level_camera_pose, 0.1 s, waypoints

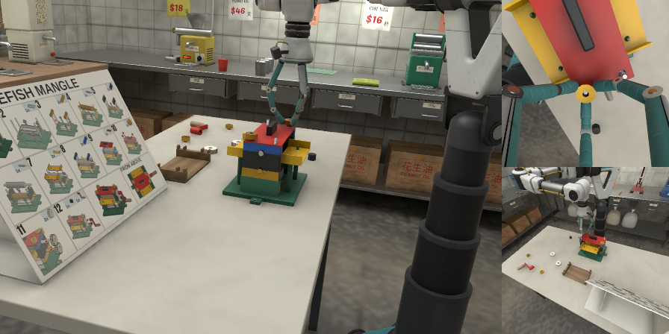R 115 259 1094, 1 100 0, -35 0 94, 22, tips 0 -17 198, 15 9 199, -15 10 199. Base. Camera 413, 2 34 94, 100 -6 0
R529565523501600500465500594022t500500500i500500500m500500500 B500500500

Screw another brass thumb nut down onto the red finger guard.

R529565523500600500548500588007t500511496i482491493m516489494
